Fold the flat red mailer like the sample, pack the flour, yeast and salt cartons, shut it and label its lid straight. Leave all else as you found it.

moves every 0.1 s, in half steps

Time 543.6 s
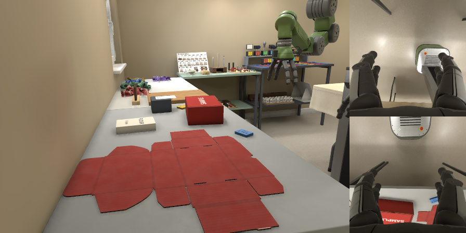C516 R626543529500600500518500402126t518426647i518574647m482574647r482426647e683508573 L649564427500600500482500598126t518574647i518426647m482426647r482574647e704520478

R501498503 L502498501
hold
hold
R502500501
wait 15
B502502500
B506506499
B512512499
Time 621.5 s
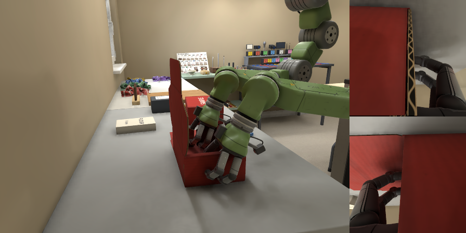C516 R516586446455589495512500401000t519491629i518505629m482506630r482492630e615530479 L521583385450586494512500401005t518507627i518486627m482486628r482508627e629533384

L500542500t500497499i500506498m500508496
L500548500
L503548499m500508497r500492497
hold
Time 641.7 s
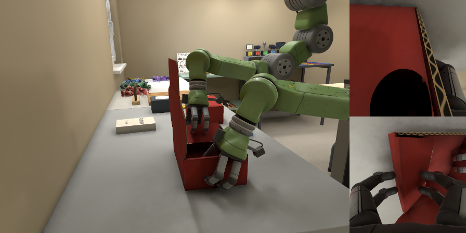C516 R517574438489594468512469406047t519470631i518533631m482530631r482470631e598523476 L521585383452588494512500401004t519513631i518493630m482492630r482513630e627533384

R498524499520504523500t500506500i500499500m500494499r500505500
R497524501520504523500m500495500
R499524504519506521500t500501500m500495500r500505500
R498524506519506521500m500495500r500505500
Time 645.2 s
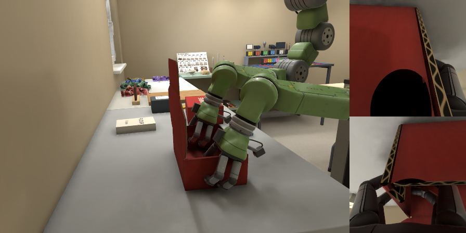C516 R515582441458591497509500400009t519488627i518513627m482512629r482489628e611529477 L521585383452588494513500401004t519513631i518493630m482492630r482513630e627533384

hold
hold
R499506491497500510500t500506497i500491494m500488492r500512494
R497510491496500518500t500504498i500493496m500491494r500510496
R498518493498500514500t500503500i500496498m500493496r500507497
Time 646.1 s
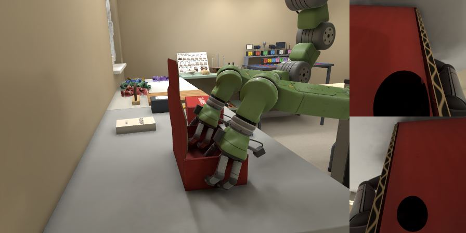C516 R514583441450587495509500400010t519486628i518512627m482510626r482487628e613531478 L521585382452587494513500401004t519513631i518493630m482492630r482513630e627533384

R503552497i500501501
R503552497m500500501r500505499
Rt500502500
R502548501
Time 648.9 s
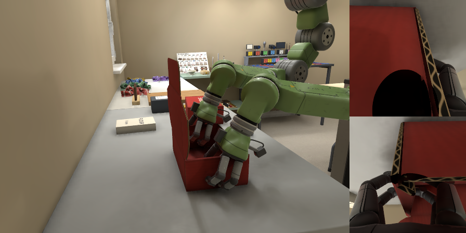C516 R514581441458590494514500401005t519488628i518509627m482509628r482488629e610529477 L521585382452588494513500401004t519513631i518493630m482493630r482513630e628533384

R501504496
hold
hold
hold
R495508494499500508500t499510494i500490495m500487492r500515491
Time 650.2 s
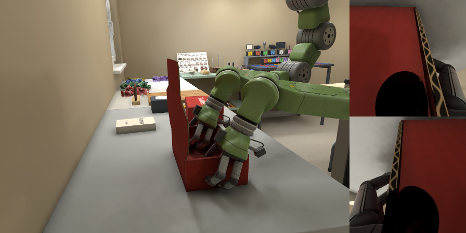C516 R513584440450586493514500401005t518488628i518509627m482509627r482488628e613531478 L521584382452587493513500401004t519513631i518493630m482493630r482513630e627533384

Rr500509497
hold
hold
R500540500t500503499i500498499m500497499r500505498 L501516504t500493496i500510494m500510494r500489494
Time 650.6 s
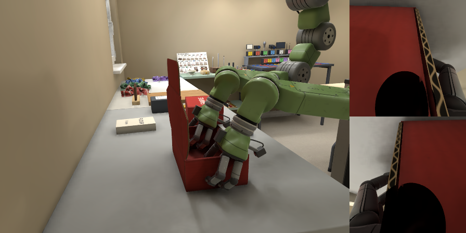C516 R513584440451587493515500401005t518488629i518509627m482509627r482487628e612531478 L521584382452587493513500401004t519513631i518493630m482493630r482513630e627533384

R500530500t500500499i500499500m500499500r500501500 L501512503t500501500i500501500m500501500r500499500
R500522500t500499500i500501500m500501500r500499500 L499508502i500499500m500499500r500501500
R500512500t500498500i500502500m500502500r500498500 L499504502t500501500i500498500m500498500r500501500
R500504500t500498500i500503500m500503500r500498500 L500502500t500501499i500498499m500498499r500501499
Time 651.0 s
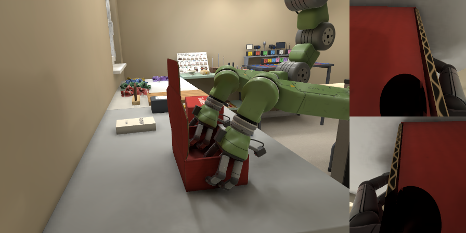C516 R513584440452587493515500401009t518486629i518510627m482510628r482486629e613531478 L521584382452587494513500401008t519515631i518491631m482491631r482516631e628533384

R500494500499500502500t500497500i500503500m500503500r500498500 L500496500499500502500t500502499i500497499m500497499r500502499
R504478501502500494500t500491501i500510502m500511502r500491501 L507480498502500494500t500508500i500489500m500488500r500508499
R510464503503502484500t500488501i500515502m500515502r500487501 L513464498503500484500t500513500i500484500m500483500r500514500
R516450503503502476500t500490501i500513502m500514502r500489501 L518448497503500476500t500512501i500484500m500484500
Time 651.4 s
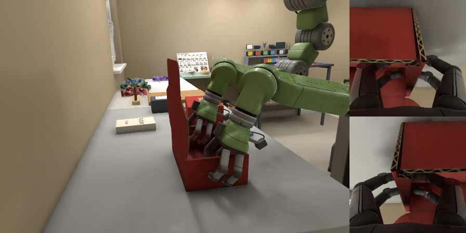C516 R514579441458591494514500401030t518476630i518521629m482521629r482476630e611530477 L523579382459591495513500401029t519525631i518480630m482479630r482525630e627532384

R522444505505502470500i500509502r500494501 L520442498503498470500t500506500m500490500r500506500
R521442507506500468500m500504501 L520440496504498468500i500495500r500501500
R518446508506500466500r500499501 L520442496504500468500
R516448509505500466500 L519446493506500466500
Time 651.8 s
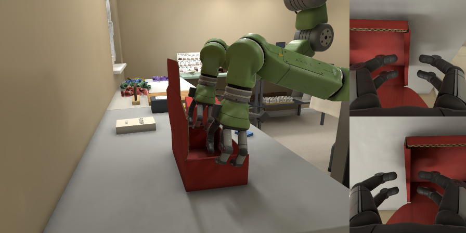C516 R519567442479598497514500401039t518472630i518527630m482527630r482472631e603523474 L527567381479598497514500401040t519529631i518473630m482473630r482528630e617525384

R515448511504500468500 L519448493506500466500
R515452511505500470500i500501500 L517452493503500470500
R514460509504500474500 L514460494502500475500
R509476505t501500501 L509476497502500486500
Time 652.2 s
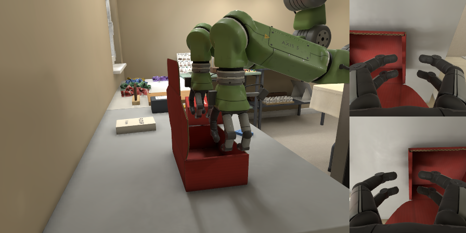C516 R522558444499600499514500401040t518472630i518528630m482527630r482472631e594513471 L531559380499600500514500401040t519529631i518473630m482473630r482528630e607515383

R506492502 L504490499502500494500
R504500499501500498500
hold
hold
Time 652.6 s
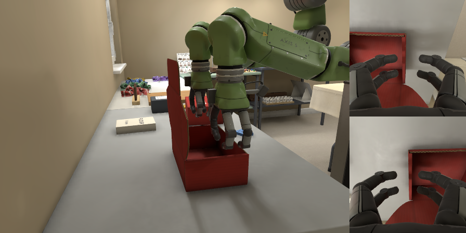C516 R522558444500600500514500401040t519472631i518528630m482527630r482472631e593512471 L531558380500600500514500401040t519529631i518473630m482473630r482528630e606514383

hold
hold
L504498501
R503500503
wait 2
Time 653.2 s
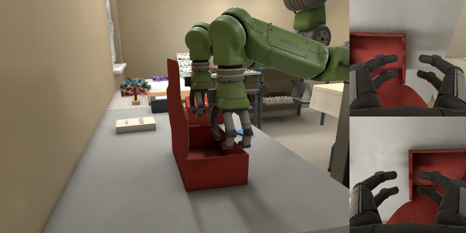C516 R522558444500600500514500401040t519472631i518528630m482527630r482472631e593512471 L531558380500600500514500401040t519529631i518473630m482473630r482528630e606514383

hold
Lt499501501i500498502m500498502r500502502
Lt499509509i500488510m500488510r500511510
Lt500525515i500471516m500471516r500528516
Lt500534514i500465514m500465514r500535514
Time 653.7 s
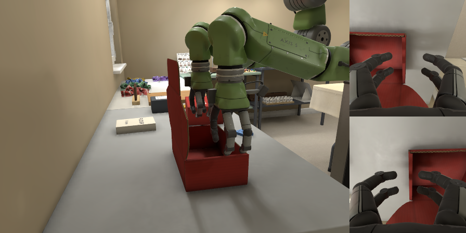C516 R522558444500600500514500401040t519472631i518528630m482527630r482472631e593512471 L531558380500600500514500401075t518545643i518453644m482453644r482547644e606514383

Lt500531507i500470507m500470507r500530507
Lt500520502
Lt500512498i500489499m500489499r500510499
hold
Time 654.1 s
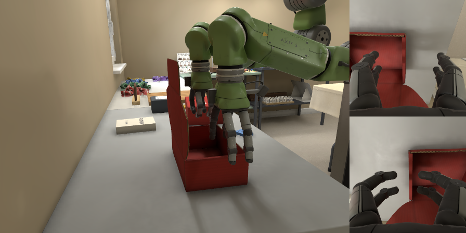C516 R522558444500600500514500401040t519472631i518528630m482527630r482472631e593512471 L531558380500600500514500401126t518572647i518428647m482428647r482572647e606514383

Lt500503499
Rm500501500 Li500499500
Rt500495505i500504505m500505505r500495505 Lr500501500
Rt500486511i500518513m500518513r500482513
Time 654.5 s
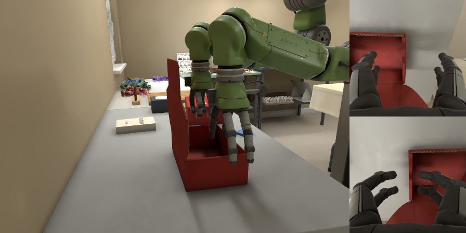C516 R522558444500600500514500401045t519470634i518530633m482530633r482469634e593512471 L531558380500600500514500401126t518574646i518426646m482425646r482574646e606514383

Rt499471516i500534517m500534517r500466516
Rt499462511i500538511m500538511r500462511
Rt500472505i500524504m500525504r500475504
Rt500484499i500514499m500515499r500486499
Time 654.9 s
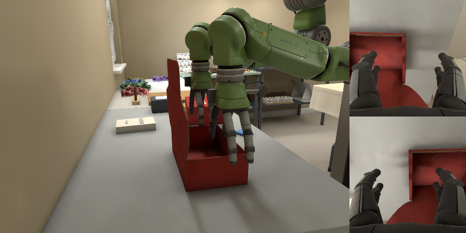C516 R522558444500600500514500401122t518431648i518569647m482569647r482430647e593512471 L531558380500600500514500401126t518574646i518426646m482425646r482574646e606514383

Rt500493499m500506499
hold
hold
R504498533499500504500t500501500i500499500m500499500r500501500 L517498478m500501500
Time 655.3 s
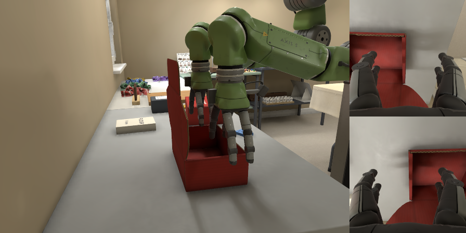C516 R522558445500600500514500401126t518426647i518574646m482574647r482427647e593512471 L531558380500600500514500401126t518574646i518426646m482425646r482574646e606514383

R503498568500500506500t500501500r500501500 L532498453500502500500
R497500594499500508500 L546498435
R484504602499500510500r500499500 L553498425498502499500
R459510596498500512500r500499500 L555498421498502499500
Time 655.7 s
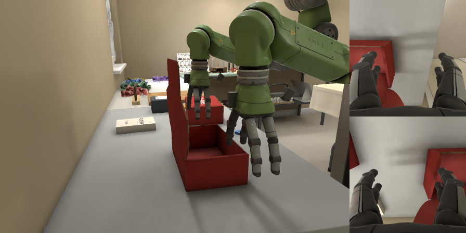C516 R520559464493600498514499401126t518427647i518573647m482573647r482427647e598514477 L541558365500600500512500401126t518574646i518426646m482427646r482574646e613515380

R433514579500498515500e471506518 L550498422498502499500
R409518555500498513500e446498510 L543500430
R399520535500500513500 L535500444499502497500
R393520525498500512500 L520500471e509492497
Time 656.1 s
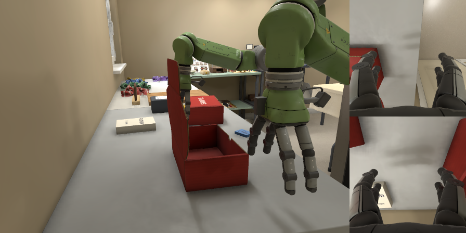C516 R501563475485599497515500401126t518427647i518573647m482573647r482427647e588515480 L549558352500600500511500401126t518574646i518426646m482427646r482574646e618516378

R392518522498500512500e457494503 L507498490e504492499
R393518520500500513500
R395518519498500512500
R407514516498500512500
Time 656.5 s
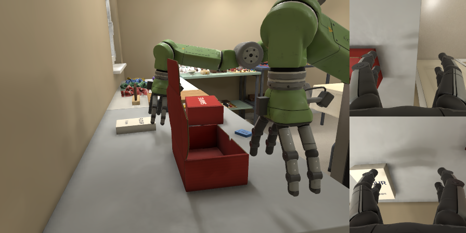C516 R479568480478598496515499401126t518427647i518573647m482573647r482427647e571511482 L549558351500600500511500401126t518574646i518426646m482427646r482574646e618515378

R427512512499500510500 L502500501
R458504506
hold
R501498498
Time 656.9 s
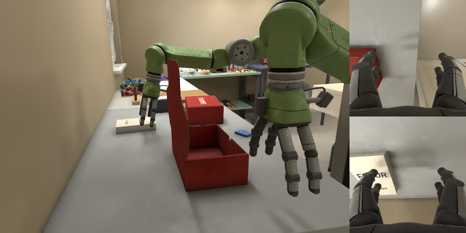C516 R471569482475597496515500401126t518427647i518573647m482573647r482427647e564509483 L549558351500600500511500401126t518574646i518426646m482427646r482574646e619515378

hold
hold
hold
hold
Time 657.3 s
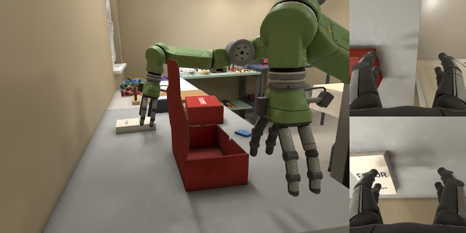C516 R471569481475597496515500401126t518427647i518573647m482573647r482427647e564509483 L549558351500600500511500401126t518574646i518426646m482427646r482574646e618515378

R503498499
R503496497
hold
hold
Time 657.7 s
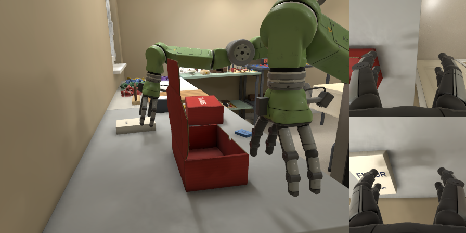C516 R471569481475597496515500401126t518427647i518573647m482573647r482427647e564509483 L549558351500600500511500401126t518574646i518426646m482427646r482574646e619515378

R502500501
hold
B501496501
B504486502
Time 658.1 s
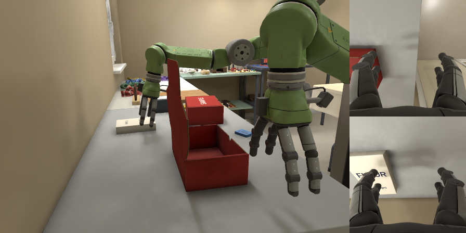C516 R470569481475597496516500401126t518427647i518573647m482573647r482427647e564509483 L549558352500600500511500401126t518574646i518426646m482427646r482574646e618515379

B509471504
B514457506
B516449507
B516448507
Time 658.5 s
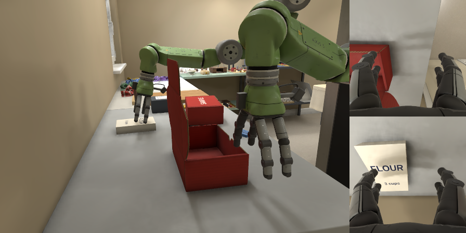C516 R462569496475597495517500401126t518427647i518573647m482573647r482427647e556509497 L542558368501600500513500401126t518574646i518426646m482427646r482574646e612515393

B514453506
B512463505
B507478503
hold
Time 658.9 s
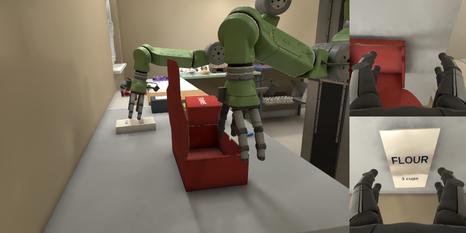C516 R455569508475597495518499402126t518427647i518573647m482573647r482427647e549509511 L537558381501600499514499401126t518574646i518426646m482427646r482574646e606515408

hold
hold
hold
hold
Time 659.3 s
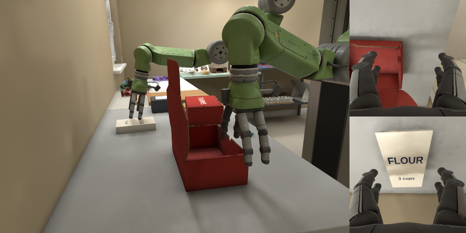C516 R456568505475597495518500402126t518427647i518573647m482573647r482427647e549509510 L538558378500600500514500401126t518574646i518426646m482427646r482574646e607515408

hold
hold
hold
hold
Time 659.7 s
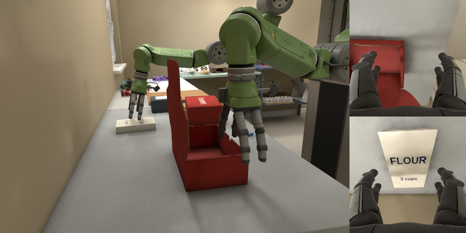C516 R455569506475597495518500402126t518427647i518573647m482573647r482427647e549509511 L538558379501600500514499401126t518574646i518426646m482427646r482574646e606515408

hold
R503518499
R502538501
R502546501500498500500
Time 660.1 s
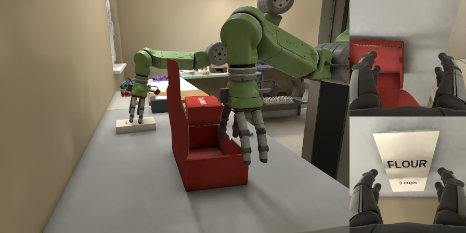C516 R455574506475597495519500402126t518427647i518573647m482573647r482427647e548510511 L538558379500600500514500401126t518574646i518426646m482427646r482574646e606515408

R500540500t500503500i500497500m500497500r500503500
R503534499t500508500i500491500m500492500r500508500
R504528499t500512500i500488500m500488500r500512500
Rt500510500i500489500m500489500r500511500
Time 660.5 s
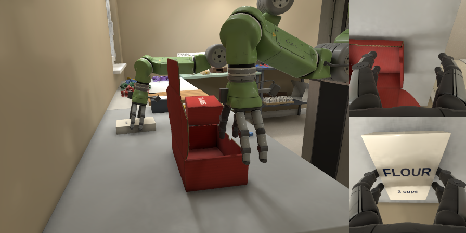C516 R456581506475597495519500402109t518437647i518562647m482563647r482437647e548512511 L538558379500600500514500401126t518574646i518426646m482427646r482574646e606515408

R504504501t500507500i500496500m500491500r500510500
R502498501t500495500m500499500r500501500
Rt500499501i500492501m500493501r500507501
Rt500505502i500484502m500485502r500514502
Rt500511502i500480502m500480502r500520502
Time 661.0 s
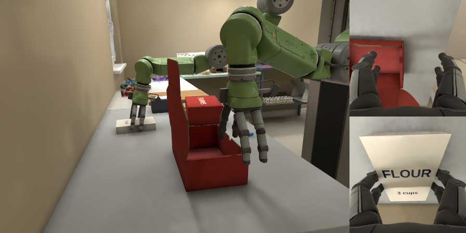C516 R456581506475597495519500402105t518438648i518559647m482559647r482438646e548512511 L538558379500600500514500401126t518574646i518426646m482427646r482574646e606515408

Rm500482502
hold
Rr500520502
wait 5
R504496501
hold
hold
hold
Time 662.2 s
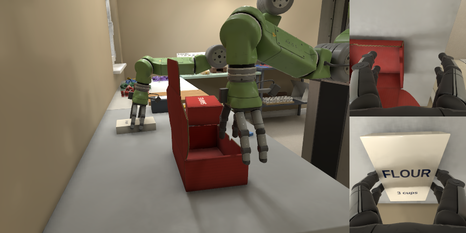C516 R456581506475597495519500402104t518438648i518558647m482558647r482439647e548512511 L538558379501600500514500401126t518574646i518426646m482427646r482574646e606515408

R502464501 L514498477
R502430501 L528498450
R500398500 L540498429
R508388496 L544498420
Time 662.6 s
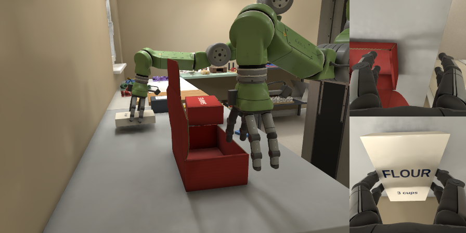C516 R456570506475597495519500402104t518438648i518558647m482558647r482439647e549510511 L542558370500600500514500401126t518574646i518426646m482427646r482574646e607516406

R525396487499492502500 L541498425
R550424474500482500500 L533500441
R577460462500472500500 L519500466
R594482454500466500500
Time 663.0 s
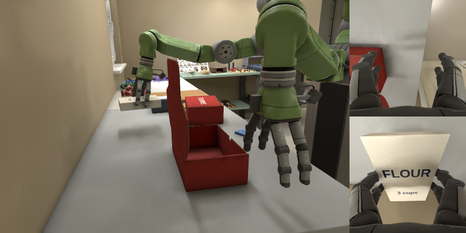C516 R465554501475596492530500405104t518438648i518558647m482558647r482439647e557509510 L548558358500600500514500401126t518574646i518426646m482427646r482574646e607516403

R604496451501464498500e580520492 Le498502499
R604496449501462498500e578514491 Le498504499
R602496449501462498500
R604498449499462497500
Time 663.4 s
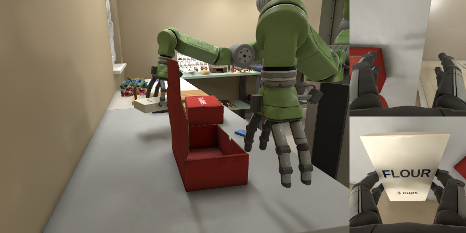C516 R486554490478597487554501416104t518438648i518558647m482558647r482439647e574513508 L548558357500600500514500401126t518574646i518426646m482427646r482574646e607517403

R602498449498464499500 L502498501
R605498447498462499500
R604496449501462498500
R602496449501462498500
